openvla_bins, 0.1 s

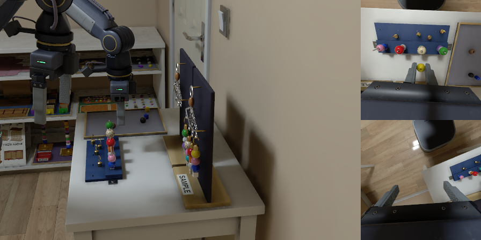R -253 -26 914, -12 92 38, 14 -36 92, 110. L -165 -2 1286, -1 92 38, -11 -38 92, 20. Base. Camera 594, 0 -92 -38

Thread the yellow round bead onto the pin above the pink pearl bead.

128 128 128 128 128 128 255 126 136 110 128 127 127 36 128 128 128
